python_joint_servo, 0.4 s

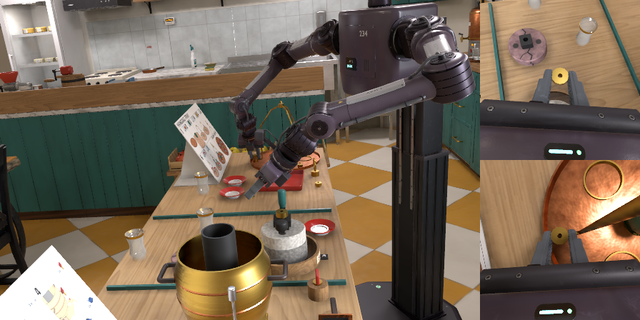R joints 35 77 -73 78 -69 -28 38, 265 -611 36, -29 -41 -87, -82 58 0, 24. L joints 70 58 -91 98 -29 -4 -104, 592 153 192, 49 -51 -71, -72 -70 0, 23. Torso joints 817. Base. Camera 1010 1233 651, -33 -90 -30, -92 37 -10
right.servo_j([0.607, 1.341, -1.281, 1.359, -1.201, -0.485, 0.665])
right.gripper.move(0.024)
left.servo_j([1.229, 1.008, -1.597, 1.704, -0.501, -0.063, -1.817])
left.gripper.move(0.023)
torso.move(0.817)
base.move(0.000, 0.000, 0.000)

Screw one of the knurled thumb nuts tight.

right.servo_j([0.721, 1.156, -1.248, 0.924, -1.430, -0.290, 0.979])
right.gripper.move(0.014)
left.servo_j([1.230, 1.009, -1.596, 1.706, -0.500, -0.064, -1.817])
left.gripper.move(0.013)
